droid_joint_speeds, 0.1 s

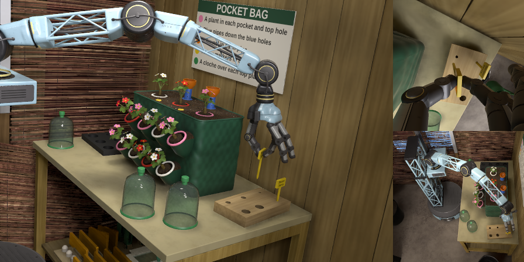R joints 35 71 -25 41 24 65 23, 753 -659 196, 5 -9 -99, 26 -96 10, 1, tips 0 -14 175, 30 98 175, 0 11 177, -30 95 176. Torso joints 520. Camera -540 -1615 682, 68 68 -27, 72 -68 11

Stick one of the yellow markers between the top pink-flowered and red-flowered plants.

[-0.19, -0.38, -0.18, 0.51, 0.03, 0.00, 0.65, 1.00, 0.000, 0.000, 0.000, 0.000, 0.000, 0.000, 0.000, 0.000, 0.000, 0.000, 0.000, 0.000, 0.002]
